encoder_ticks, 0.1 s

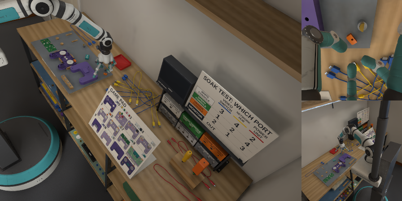R joints 17 69 65 0 46 39, 692 -194 876, 0 0 -100, 55 -83 0, 35, tips 0 -26 132, 112 -36 130, 15 20 133, -15 21 132, -113 -36 129. Torso joints 829. Base. Camera 40 -1109 1983, 51 37 -78, 73 -66 17
2243,2835,2791,2046,2566,2496,35,0,-26,132,112,-36,130,15,20,133,-15,21,132,-113,-36,129,829,0,0,2048

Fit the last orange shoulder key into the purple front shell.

2242,2837,2790,2046,2565,2497,35,0,-25,132,113,-37,129,15,21,133,-14,20,132,-113,-36,129,829,0,0,2048
